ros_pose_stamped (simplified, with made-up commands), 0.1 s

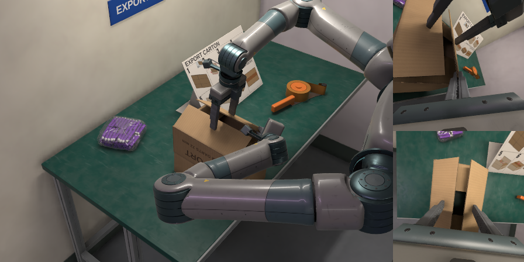R 591 -120 267, 12 -8 -99, -23 -97 5, 88. L 457 -140 251, 42 -78 -47, -14 -57 81, 3. Base. Camera 99 956 1204, 37 -67 -64, -88 -48 0
right_pose: {position: {x: 0.5909, y: -0.1205, z: 0.2673}, orientation: {x: 0.991, y: -0.114, z: 0.065, w: 0.032}}
right_gripper: {position: 0.0878}
left_pose: {position: {x: 0.4570, y: -0.1400, z: 0.2511}, orientation: {x: 0.856, y: 0.041, z: 0.224, w: 0.464}}
left_gripper: {position: 0.0028}
base: {forward: 0.0000, left: 0.0000, turn_left: 0.000}

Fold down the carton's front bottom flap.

right_pose: {position: {x: 0.5918, y: -0.1207, z: 0.2664}, orientation: {x: 0.991, y: -0.111, z: 0.072, w: 0.027}}
right_gripper: {position: 0.0907}
left_pose: {position: {x: 0.4573, y: -0.1405, z: 0.2502}, orientation: {x: 0.854, y: 0.041, z: 0.224, w: 0.467}}
left_gripper: {position: 0.0218}
base: {forward: -0.0001, left: 0.0001, turn_left: 0.000}
